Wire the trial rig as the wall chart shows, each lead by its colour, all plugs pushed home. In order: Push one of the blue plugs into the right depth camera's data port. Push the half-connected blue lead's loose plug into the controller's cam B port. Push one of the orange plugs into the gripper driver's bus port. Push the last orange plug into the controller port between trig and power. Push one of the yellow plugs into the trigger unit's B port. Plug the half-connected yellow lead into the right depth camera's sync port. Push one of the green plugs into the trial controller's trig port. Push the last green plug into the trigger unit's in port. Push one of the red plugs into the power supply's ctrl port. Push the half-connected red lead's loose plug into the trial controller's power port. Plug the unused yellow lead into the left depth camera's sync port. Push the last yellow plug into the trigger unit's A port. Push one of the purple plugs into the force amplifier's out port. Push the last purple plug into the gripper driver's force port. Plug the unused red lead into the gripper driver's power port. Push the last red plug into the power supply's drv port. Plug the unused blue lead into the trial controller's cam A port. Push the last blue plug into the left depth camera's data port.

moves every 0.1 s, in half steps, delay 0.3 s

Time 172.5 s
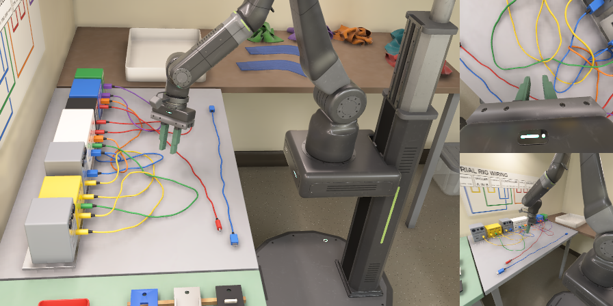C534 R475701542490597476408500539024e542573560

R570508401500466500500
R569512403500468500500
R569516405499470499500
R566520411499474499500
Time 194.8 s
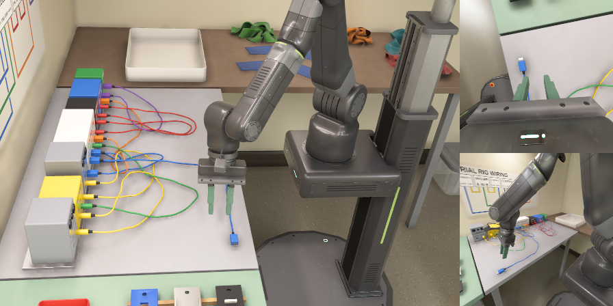C534 R512706486502597474400500492030e557575534

hold
hold
hold
hold
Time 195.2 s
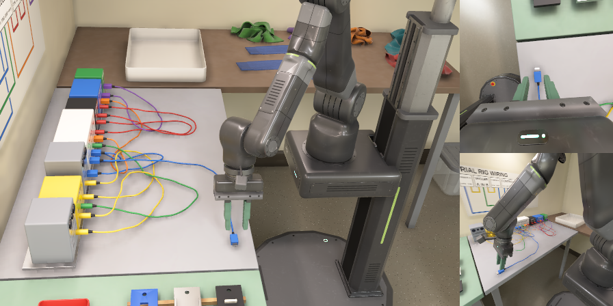C534 R518709482503597474401500489030e558576531

hold
R499500501
hold
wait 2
R500514503
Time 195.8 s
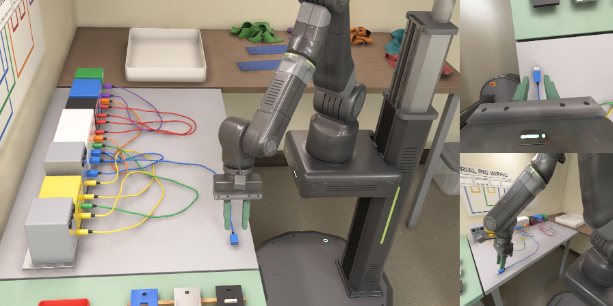C534 R518710482503597474401500489030e558576530

R499528504
R499536504500498500500
R500534503
R501528501
R501520501500500500469
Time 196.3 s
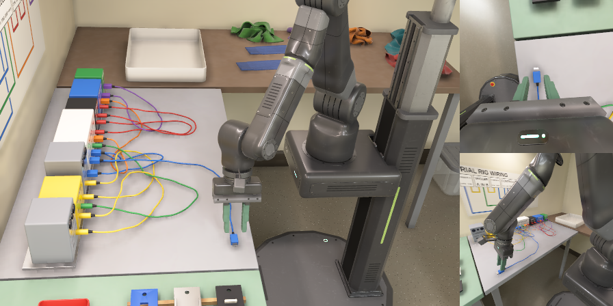C534 R518714482503597474401500489030e555579527

hold
hold
hold
hold
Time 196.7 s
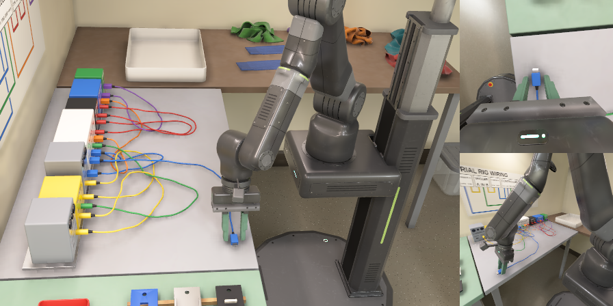C534 R518719482503597475401500488030e553581525

hold
hold
hold
R493470499499506501500
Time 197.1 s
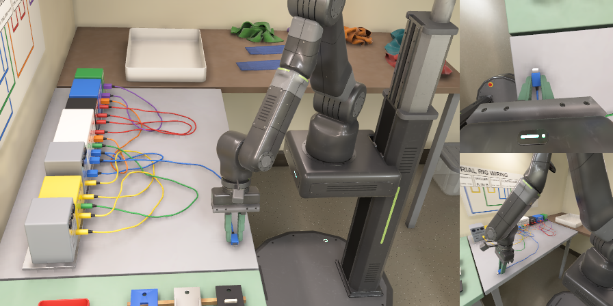C534 R518719482503597475401500488016e553581525

R480440498499514501500
R453426492500528500500
R426432483499542499500
R409448481500552500500
R406464481500556500500
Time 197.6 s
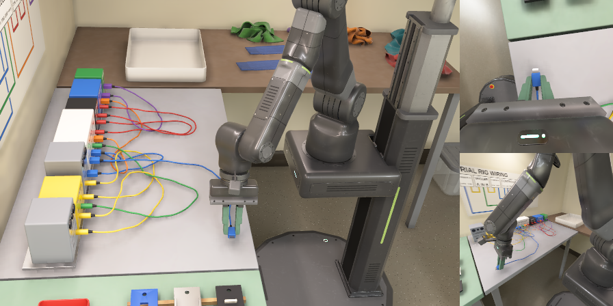C534 R513709481500597474400500499016e556577530

R409476481499556501500
R410482482499556501500
R412486483499558501500
R412488483499558501500
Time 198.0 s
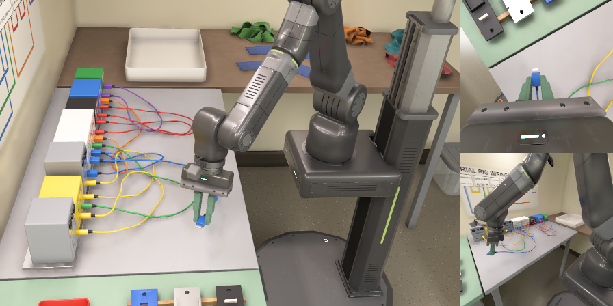C534 R493701477491597476408500538016e551579530

R413490482500556503500
R413494482500556503500
R410496482499558501500
R406498481499556501500
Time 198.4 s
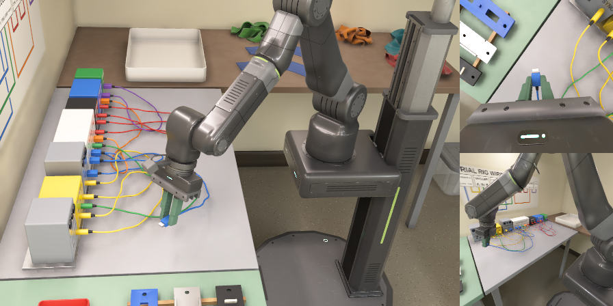C534 R474698473481596482431500573016e544585526

R401502477500556500500
R400510475500552500500
R416532482499540501500
R437554488500526503500
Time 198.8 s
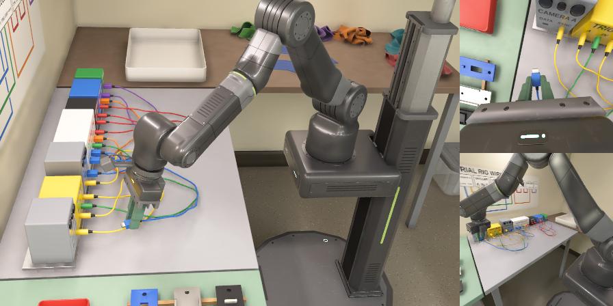C534 R453699468475597491467500594016e534597519

R453554495500514503500
R465540497499504501500
R480518498
hold
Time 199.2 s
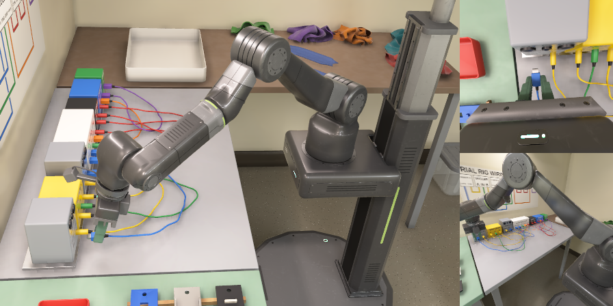C534 R438708464474596498489499599016e524613513

R501498501
R503498503
hold
hold
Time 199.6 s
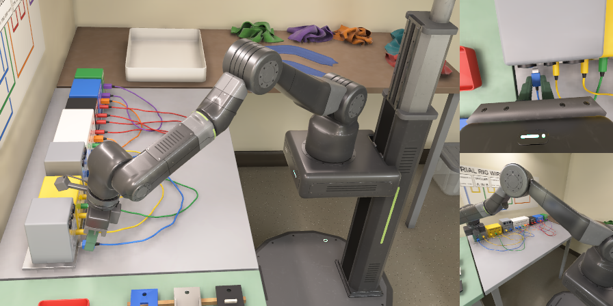C534 R435711464473596497489500599016e522617512

hold
R504496501
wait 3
R499498501
R493498502
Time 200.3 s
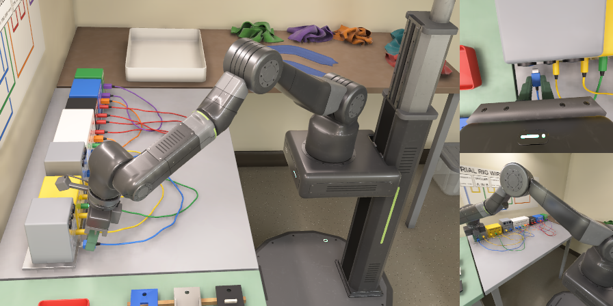C534 R435711464473596497489500599016e522616512

R490498502
R490498502
R490498502
R490498502
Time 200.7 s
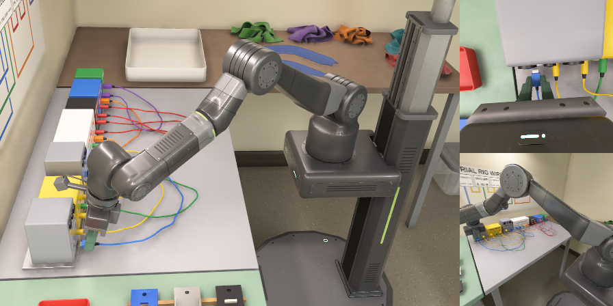C534 R434711464473596497489500599016e521618512

R490498502
R489496500
R487496499
R484496499
